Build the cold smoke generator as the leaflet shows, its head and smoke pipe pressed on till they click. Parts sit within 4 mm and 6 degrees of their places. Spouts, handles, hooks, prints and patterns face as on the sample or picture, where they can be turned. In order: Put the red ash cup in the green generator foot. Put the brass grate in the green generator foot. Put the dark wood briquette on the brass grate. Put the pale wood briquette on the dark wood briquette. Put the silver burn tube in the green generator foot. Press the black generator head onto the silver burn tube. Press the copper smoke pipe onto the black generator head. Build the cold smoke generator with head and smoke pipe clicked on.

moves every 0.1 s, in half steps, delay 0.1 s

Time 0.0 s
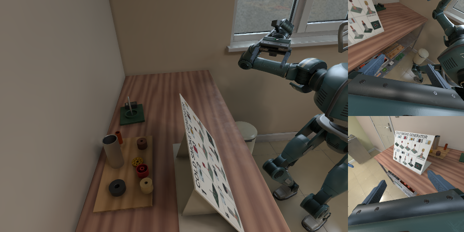C536 R591584452447545428419498559110e601614540 L641603365453552571583497556110e719628322

hold
R500494500 L500494500
R500482500e500482500 L500482500e500482500
R500466500e500466500 L500466500e500466500
R500452500e498454498 L500452500e496456499
R500450500e499452496 L500450500e494454499
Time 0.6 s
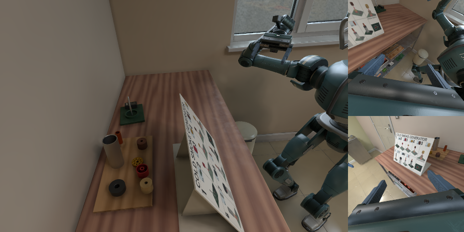C536 R591577452447545428419498559110e600607539 L641596365453552571583497556110e718622321

R500458500e500458498 L500458500e498460500
R500464500e500466500 L500466500e500466500
R500468500e500468500 L500468500e500468500
R500472500e500470502 L500470500e502468500
R500482500e503476507 L500480500e510472502
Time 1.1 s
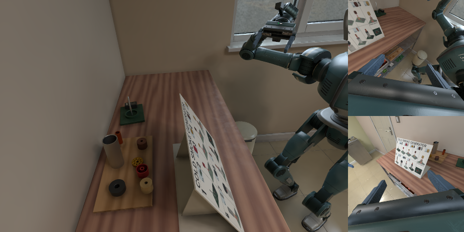C536 R591567452447545428419498559110e600597539 L641586365453552571583497556110e718612321

hold
hold
hold
hold
hold
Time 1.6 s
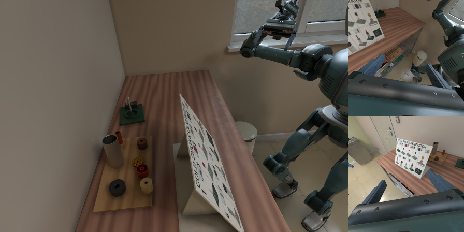C536 R591566452447545428419498559110e601596540 L641585365453552571583497556110e719610322

B501499503
B504496510
B508493522
B512489534
B516485544
B520482553
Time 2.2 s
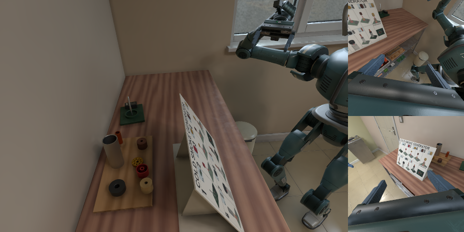C536 R587566445453545424415498552110e587596531 L643585362448552568578497563110e725610326

B523480561
B525478568
B527476573
B528475577
B529475578
